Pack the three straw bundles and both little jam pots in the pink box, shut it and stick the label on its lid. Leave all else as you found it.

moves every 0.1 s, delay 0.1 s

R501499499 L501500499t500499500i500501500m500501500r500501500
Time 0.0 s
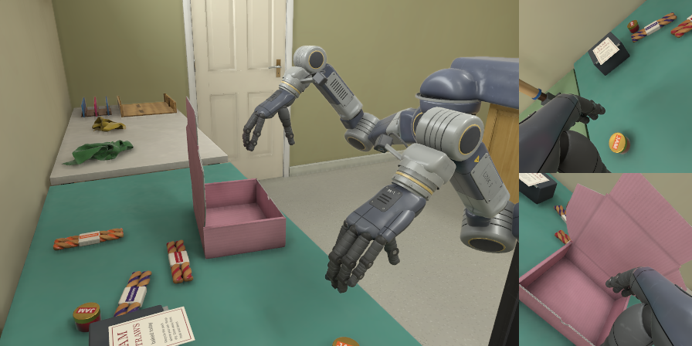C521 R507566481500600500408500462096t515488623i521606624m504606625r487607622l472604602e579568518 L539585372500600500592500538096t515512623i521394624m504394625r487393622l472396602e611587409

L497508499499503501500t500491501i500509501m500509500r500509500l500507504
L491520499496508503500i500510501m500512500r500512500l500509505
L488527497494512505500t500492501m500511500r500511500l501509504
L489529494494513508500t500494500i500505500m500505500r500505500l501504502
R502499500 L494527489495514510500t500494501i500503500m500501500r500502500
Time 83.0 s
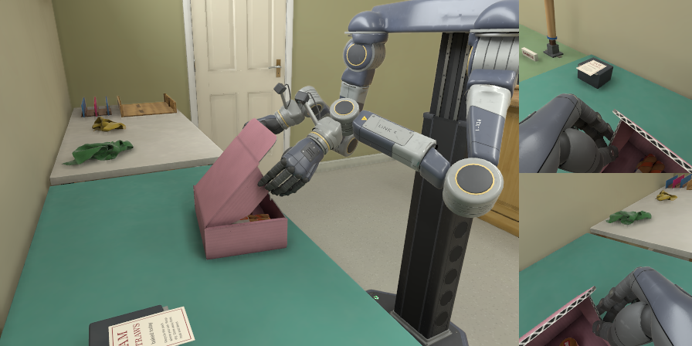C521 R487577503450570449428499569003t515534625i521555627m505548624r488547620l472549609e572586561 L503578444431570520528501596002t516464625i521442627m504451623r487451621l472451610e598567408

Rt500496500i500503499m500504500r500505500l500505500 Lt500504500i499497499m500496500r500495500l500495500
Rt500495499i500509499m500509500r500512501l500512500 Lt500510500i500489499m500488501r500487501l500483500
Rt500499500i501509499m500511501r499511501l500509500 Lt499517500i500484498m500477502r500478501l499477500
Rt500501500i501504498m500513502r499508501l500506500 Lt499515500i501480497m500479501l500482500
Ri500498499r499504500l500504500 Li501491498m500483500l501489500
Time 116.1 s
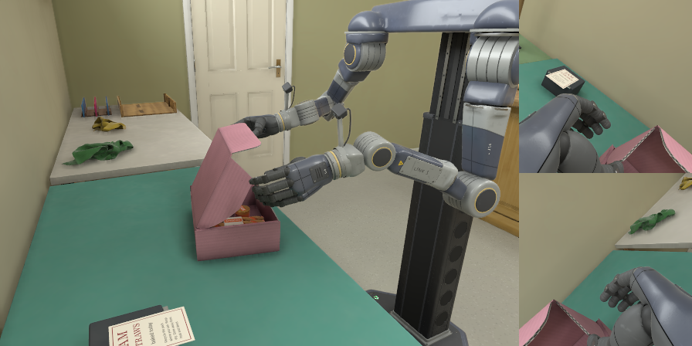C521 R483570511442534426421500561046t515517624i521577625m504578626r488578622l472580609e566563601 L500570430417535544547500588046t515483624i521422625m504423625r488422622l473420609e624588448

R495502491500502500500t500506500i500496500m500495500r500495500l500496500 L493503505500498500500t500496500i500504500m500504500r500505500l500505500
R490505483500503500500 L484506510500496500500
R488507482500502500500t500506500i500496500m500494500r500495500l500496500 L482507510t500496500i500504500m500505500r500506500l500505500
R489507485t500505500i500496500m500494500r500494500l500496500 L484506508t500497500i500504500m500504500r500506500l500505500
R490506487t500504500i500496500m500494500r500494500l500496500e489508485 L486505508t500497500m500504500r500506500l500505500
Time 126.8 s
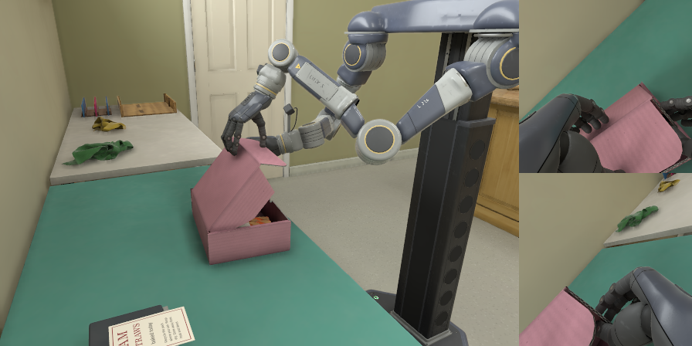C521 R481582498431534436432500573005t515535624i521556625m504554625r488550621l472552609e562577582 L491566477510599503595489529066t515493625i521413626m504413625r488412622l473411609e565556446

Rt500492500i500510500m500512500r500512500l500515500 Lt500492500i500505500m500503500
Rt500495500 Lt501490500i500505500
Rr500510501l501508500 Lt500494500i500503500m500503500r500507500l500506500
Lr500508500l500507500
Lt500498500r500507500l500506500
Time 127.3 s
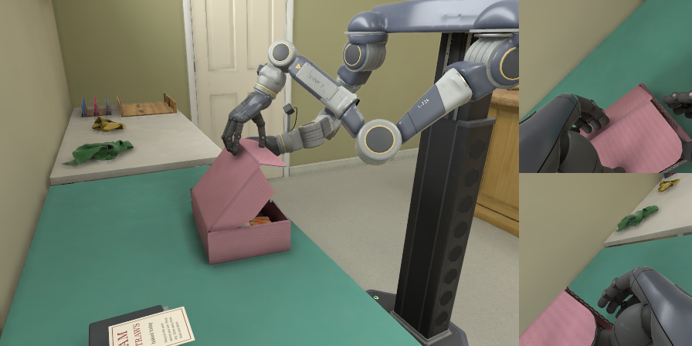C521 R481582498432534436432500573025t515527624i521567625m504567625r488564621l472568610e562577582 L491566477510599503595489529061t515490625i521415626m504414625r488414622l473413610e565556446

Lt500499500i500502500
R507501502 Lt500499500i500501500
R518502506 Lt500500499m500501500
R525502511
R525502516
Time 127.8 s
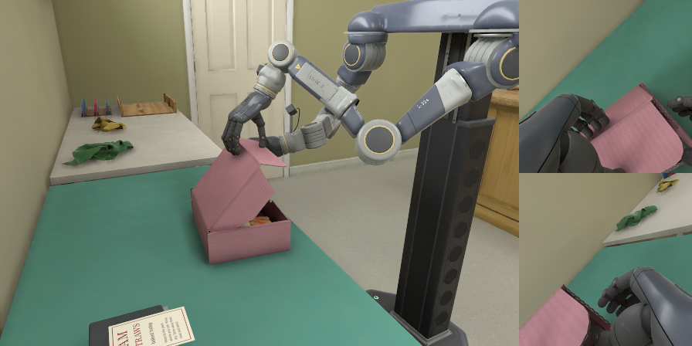C521 R485583499432534436432500573026t515527624i521567625m504567625r488567622l472570610e563576585 L491566477510599503595489529062t515492625i521415626m504415626r488420622l473419609e565556446

R516500524
R504496534 Lt500500501
R491494529502497498500 Li500499500
R481495511504493496500 Li500498500m500498500r500496500l500498500
R471496494507490494500 Lr500492500l500491499
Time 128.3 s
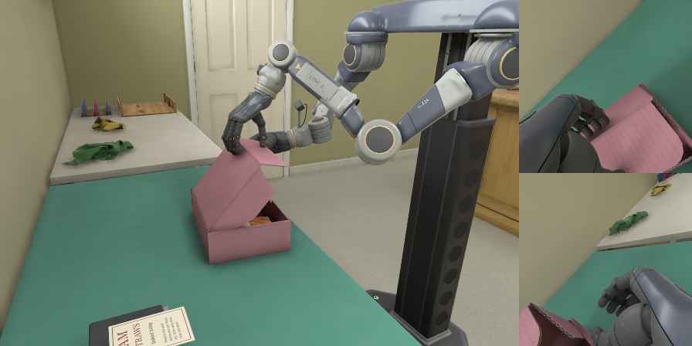C521 R489582513433536435430500572026t515527624i521567625m504567625r488567622l472570610e564564600 L491566477510599503595489529063t515493625i521415626m504415626r488420622l473419609e565556446

R461496483509489492500e466493493 Lt501500500
R455497480510489492500 Lt501501500m500499500
R454499481511488492500 Lt500502499l500499500
R456500483511487493500e446461491 Ll500501501
R458502484511487494500e449456489 Ll500501500
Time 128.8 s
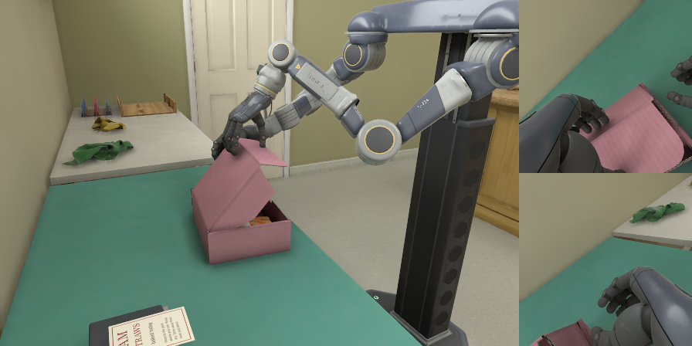C521 R468582506454555430417500555026t515527624i521567625m504567625r488567622l472570610e544555598 L491566477510599503595489529066t515494625i521413626m504413626r487412622l473410609e565556446

R459506483511487494500e453457482
R461510480511487495500e457459475
R466512479511487496500e462462470 Ll499497499
R473514480511486497500e469467469 Lt501500500
R480515483509485498500e474469468
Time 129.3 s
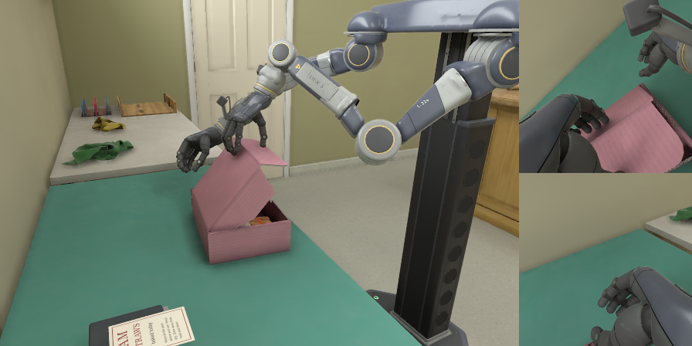C521 R447587495478572435405501532026t515527624i521567625m504567625r488567622l472570610e520532587 L491566477510599503595489529066t515494624i521413626m504413626r487412622l473414610e565556446

R485515485508484499500e478469467
R490512488507485499500e483472469
R494507492505489500500e489480476 Lt500499501
R497506494503491500500e491483477
R499507494503491499500e492484475 Le499499500
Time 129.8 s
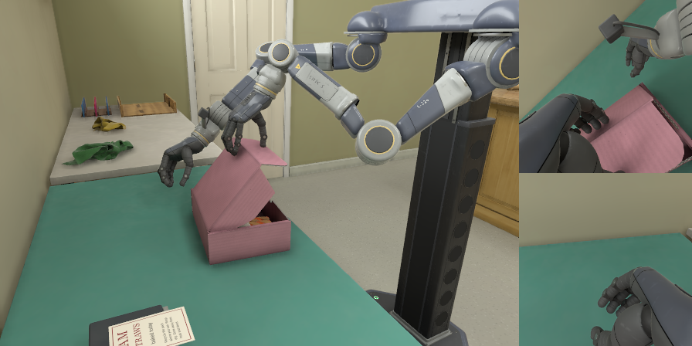C521 R439595487497581442400500505026t515527624i521567625m504567625r488567622l472570610e510517571 L491566477510599503595489529066t515494624i521413626m504413626r487412622l473413610e565556446

R496504494503492501500e494494480
R497504493503492501500e498512492
R500506491503491500500
R500507492503490501500
R500509492504487501500
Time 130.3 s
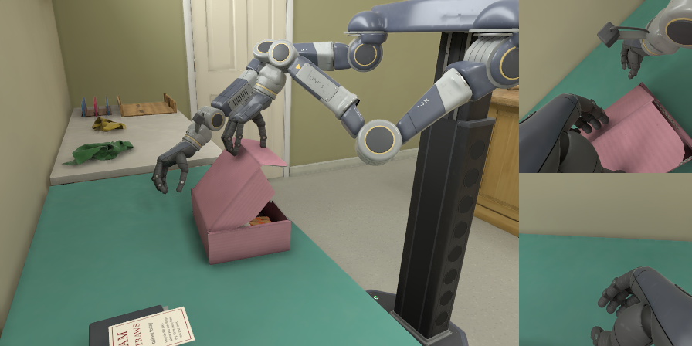C521 R438598484506584446401500489026t515527624i521567625m504567625r488567622l472570610e508519565 L491566477510599503595489529066t515494625i521413626m504413626r487412622l473413610e565556446

R503511489505484501500
R510512488504485501500 Lt500499499
R515510490503488502500
R511505494502493502500
hold
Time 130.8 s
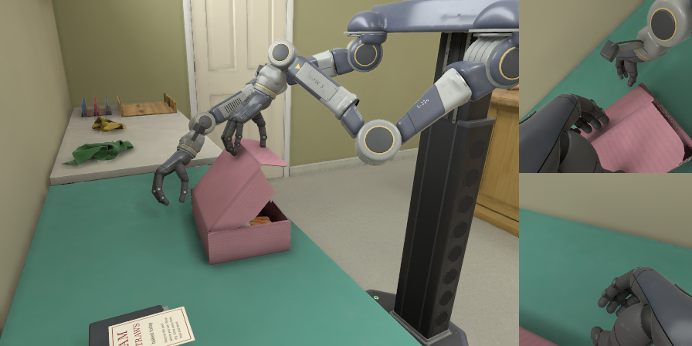C521 R441605479517588456407500464026t515527624i521567625m504567625r488567622l472570610e510534562 L491566477510599503595489529066t515494624i521413626m504413626r487412622l473413610e565556446

hold
R501499499500500500500
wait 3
Lt500499501
R502498500
R503498500
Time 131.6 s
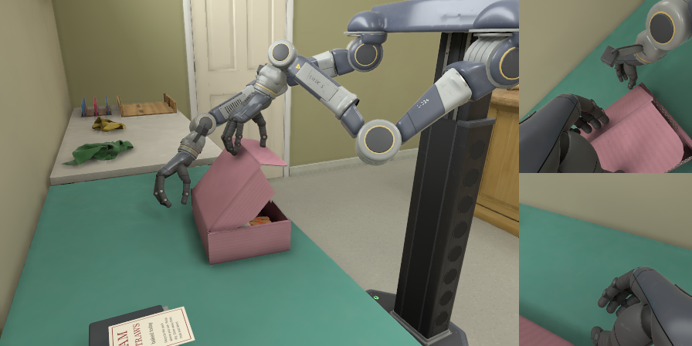C521 R441605478518588456407500462026t515527624i521567625m504567625r488567622l472570610e511535562 L491566477510599503595489529066t515494624i521413626m504413626r487412622l473413610e565556446

Lt501499500
hold
hold
R504499499 L506508500498499506500
R507500499 L510517502496499512500
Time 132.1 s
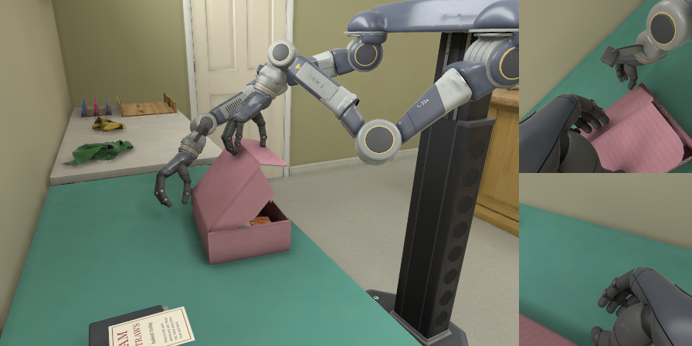C521 R442605478518588456407500462026t515527624i521567625m504567625r488567622l472570610e511535562 L491566477509600503595491529066t515494624i521413626m504413626r487412622l473413610e565556446

L512521502496499513500
R503499499 L510520502497500512500t500499500
L506521501497500512500e522520492
L502522500497500511500
Rt501499501 L496520498497500508500
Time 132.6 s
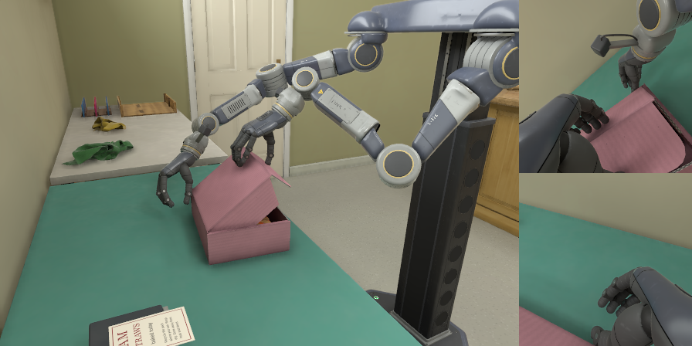C521 R443605478518588456407500462025t515527624i521567625m504567625r488567622l472570610e511534563 L494577478486599495594515529068t515496624i521413626m504413625r487412622l473413610e577569443

L491519496498500506500t500496500m500499500
Rt501497501 L491518496499500505500i500499500
L494517497499500504500t501494501
Rt501496500 L498516498498499506500t502493501
Rt501495500 L503516499498499509500t502492501m500499500
